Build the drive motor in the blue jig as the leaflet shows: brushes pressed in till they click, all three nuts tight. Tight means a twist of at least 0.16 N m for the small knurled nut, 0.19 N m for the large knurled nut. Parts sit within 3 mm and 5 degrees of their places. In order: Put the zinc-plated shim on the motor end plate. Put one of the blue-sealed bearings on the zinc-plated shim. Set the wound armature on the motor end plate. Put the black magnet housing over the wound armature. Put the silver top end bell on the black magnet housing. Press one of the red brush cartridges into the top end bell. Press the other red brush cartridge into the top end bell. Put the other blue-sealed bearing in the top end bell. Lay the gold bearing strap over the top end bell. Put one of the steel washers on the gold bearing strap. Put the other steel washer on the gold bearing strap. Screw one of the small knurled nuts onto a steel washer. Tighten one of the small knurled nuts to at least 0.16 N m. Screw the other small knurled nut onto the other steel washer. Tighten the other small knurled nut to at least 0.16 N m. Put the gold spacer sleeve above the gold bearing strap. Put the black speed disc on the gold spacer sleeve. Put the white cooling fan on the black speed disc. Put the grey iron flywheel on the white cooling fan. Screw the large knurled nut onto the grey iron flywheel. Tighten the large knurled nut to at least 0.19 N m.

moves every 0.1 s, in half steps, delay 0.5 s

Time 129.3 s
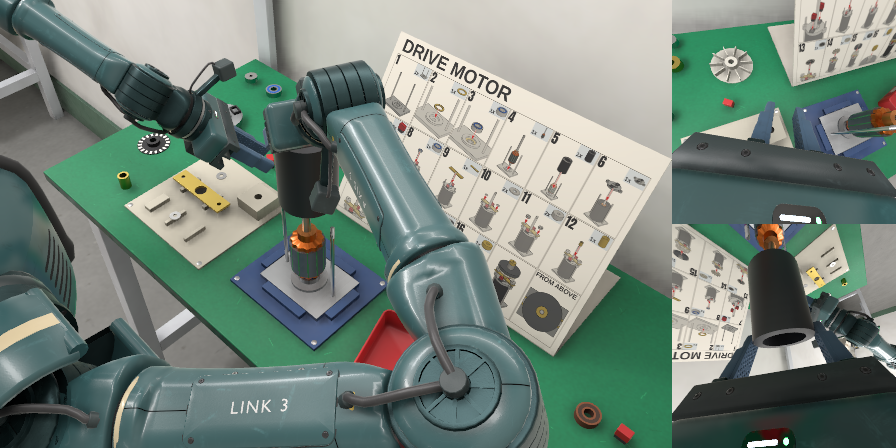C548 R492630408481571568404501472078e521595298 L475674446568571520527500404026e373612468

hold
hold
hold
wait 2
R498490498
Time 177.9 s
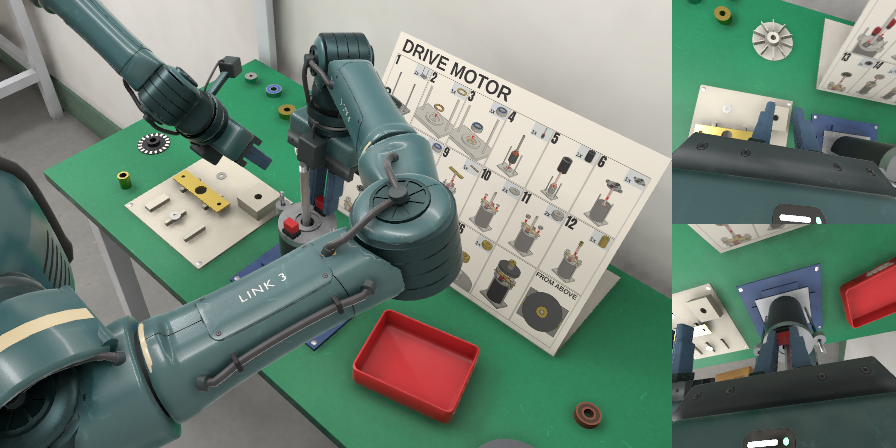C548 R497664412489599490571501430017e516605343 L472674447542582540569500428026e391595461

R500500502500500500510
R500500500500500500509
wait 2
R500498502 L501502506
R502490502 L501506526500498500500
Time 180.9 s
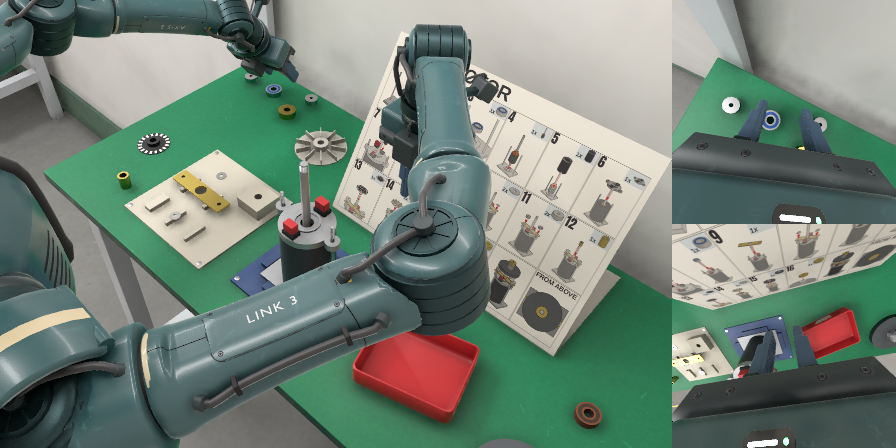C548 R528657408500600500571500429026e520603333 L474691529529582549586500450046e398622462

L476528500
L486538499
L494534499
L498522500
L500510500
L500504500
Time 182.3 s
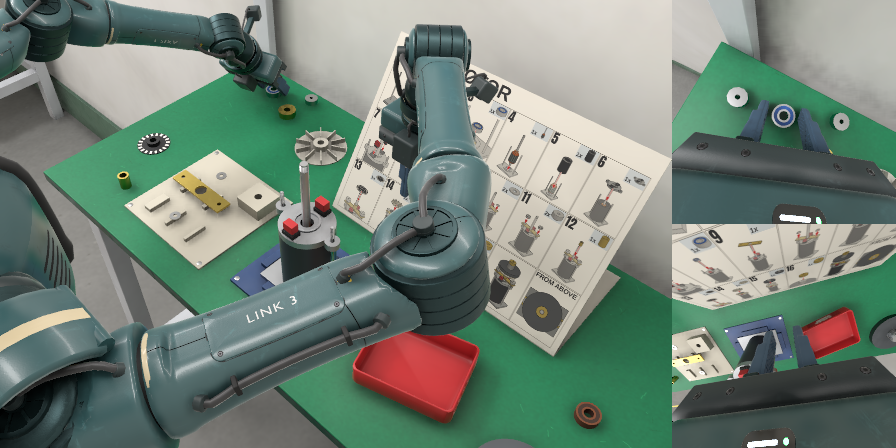C548 R528657408500600500571500429026e520603333 L470699528529582550587499450042e395625463

hold
L500500500500500500496
hold
hold
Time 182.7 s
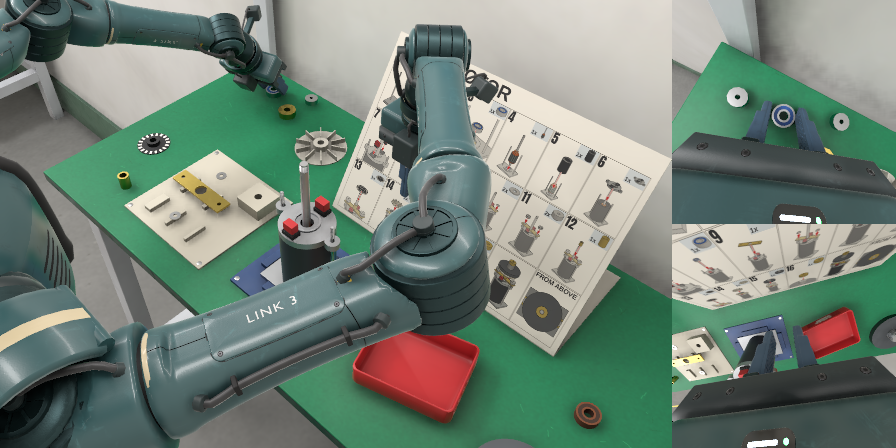C548 R528657408500600500571500429026e520603333 L470699528529582550587500450034e395625463

hold
L500488500500500500496
L497476494
L491462467500502500500
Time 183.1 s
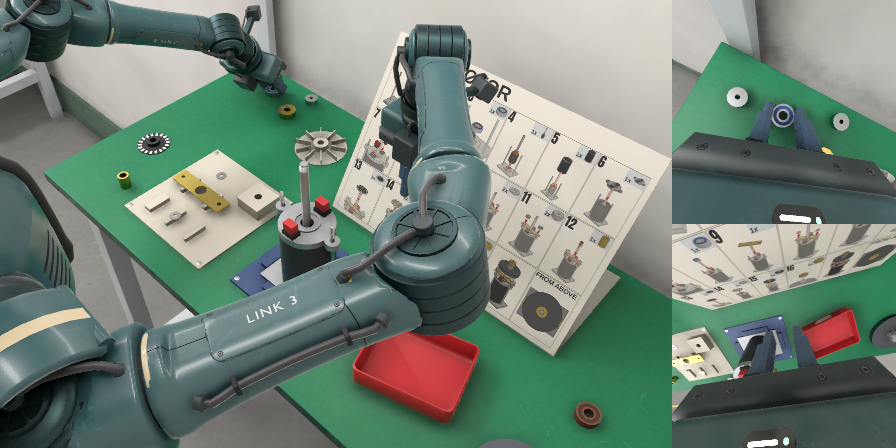C548 R528657408500600500571500429026e520603333 L470699529529582550587500450029e395625463

L481454436500504500500
L475450410500506500500e437428514
L472452398498506500500e437434508
L471454390498506500500
L471454388498506502500
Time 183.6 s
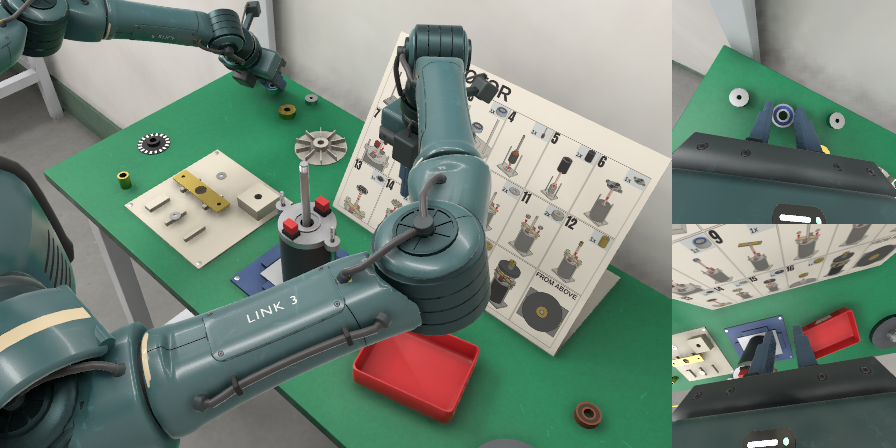C548 R528657408500600500571500429026e520603333 L469695526529582550586500450029e392621465

L470452386500506502500
L473452388500506500500
L473454388500506500500e467470495
L475454388498506502500e483464492
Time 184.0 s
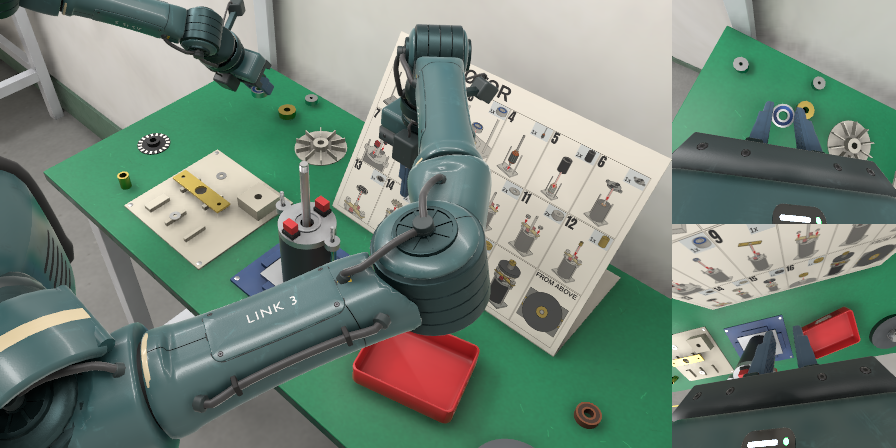C548 R528657408500600500571500429026e520603333 L464684506532581549584499446029e378608467

L481452389498506502500
L491452390500506500500
L505454393500506500500
L519454394500506502500e555458482
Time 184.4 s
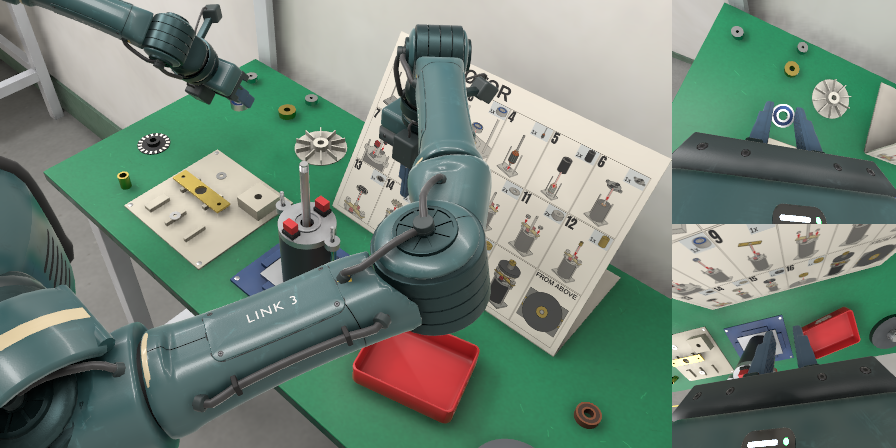C548 R528657408500600500571500429026e520603333 L458674483535581548582499442029e370601466

L534452396500506502500e570452475
L542452399500506502500e579454468
L550452398500506500500e583458461
L552450400500506500500e584462453
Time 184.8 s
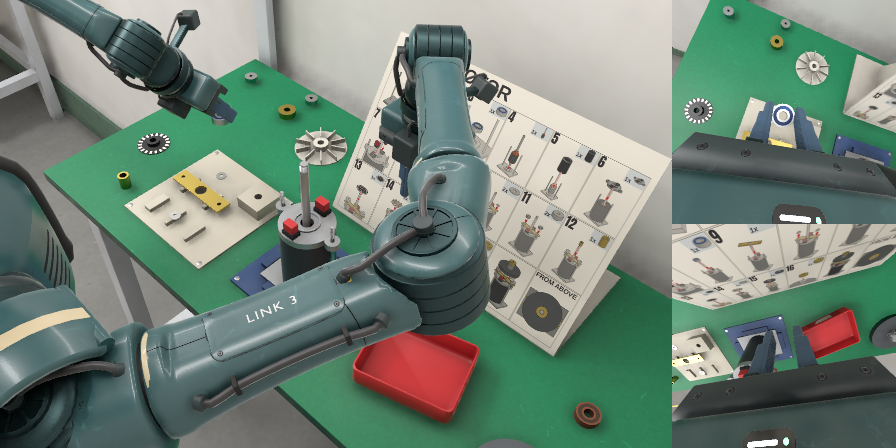C548 R528657408500600500571500429026e520603333 L457664460537581546579499439029e371595464

L554452400500506500500e581464448
L554450400500506500500
L554452402500506498500
L554454402500506498500
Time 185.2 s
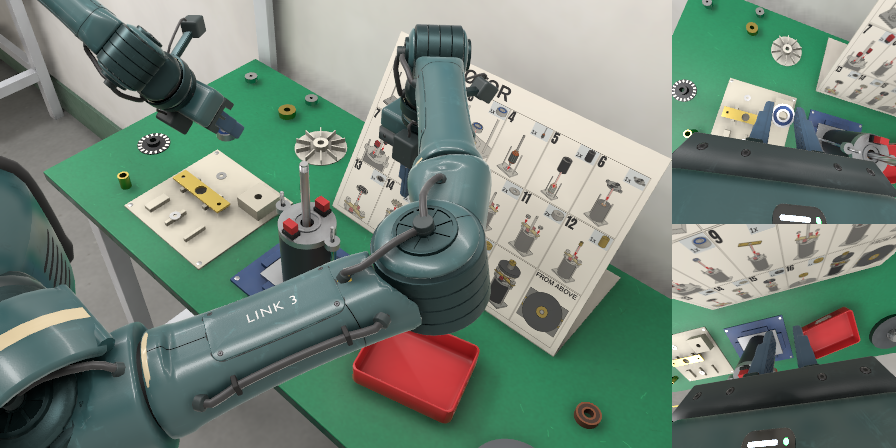C548 R528657408500600500571500429026e520603333 L465653439538581544576499436029e387585458

L553458408500506500500
L548464421502506500500
L535482452
L520500484
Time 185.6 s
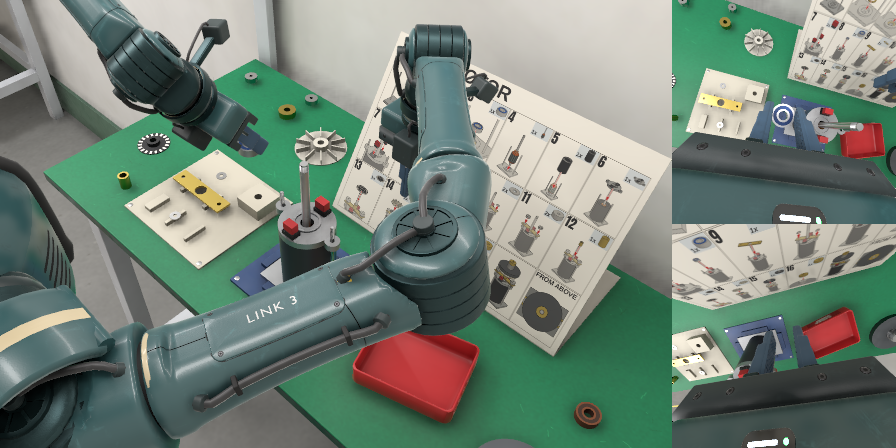C548 R528657408500600500571500429026e520603333 L477643418540581543574499432029e403578446

L508506503
R500500500
hold
hold
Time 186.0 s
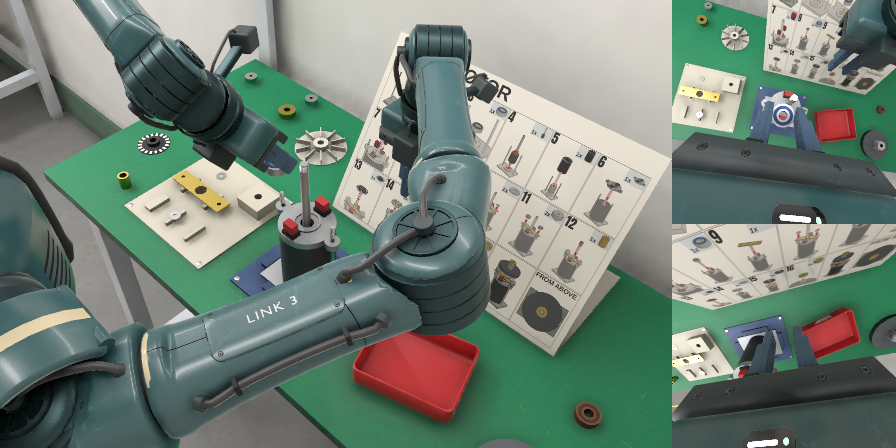C548 R528657408500600500571500429026e520603333 L486636401541581542571500430029e415576434

hold
L500500500
hold
hold
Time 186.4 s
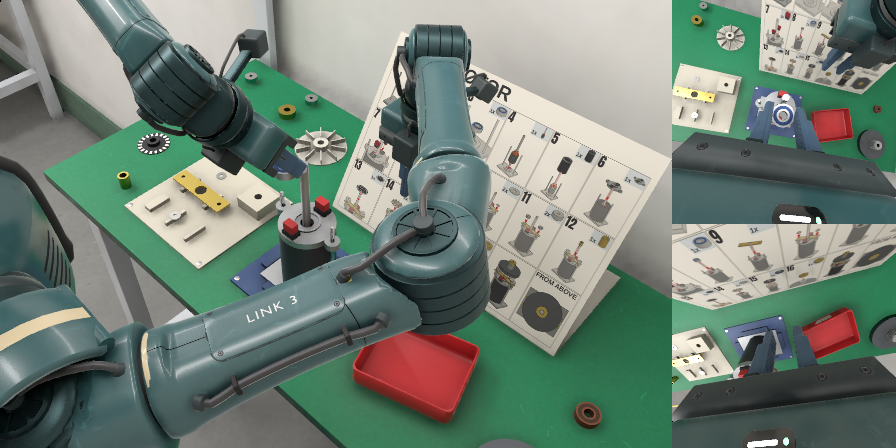C548 R528657408500600500571500429026e520603333 L487637402542581542571499430029e416576434

L507500505
L513500511502500498500
L518502516e500498498
L520502518504500498500
L518500518
L516502515502500498500
L509500509
hold
